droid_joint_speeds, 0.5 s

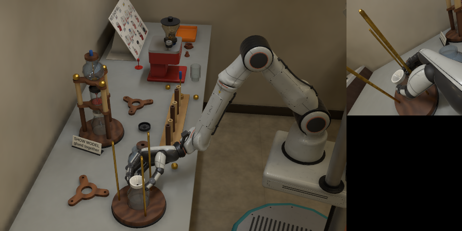R joints -23 36 123 136 63 -111, 609 394 116, 10 92 -37, 99 -10 0, 47, tips 21 28 176, 29 96 178, 5 97 178, -18 103 172, -40 94 155. Torso joints 471. Base. Camera 74 1395 1244, 29 -75 -59, -93 -36 -1

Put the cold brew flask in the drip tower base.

[0.00, 0.00, 0.00, 0.00, 0.00, 0.00, 0.53, -0.001, -0.020, 0.000, 0.000, 0.027, -0.002, 0.000, 0.026, 0.000, 0.000, 0.023, 0.001, 0.000, 0.027, 0.000, 0.000, 0.000, 0.000, 0.000]
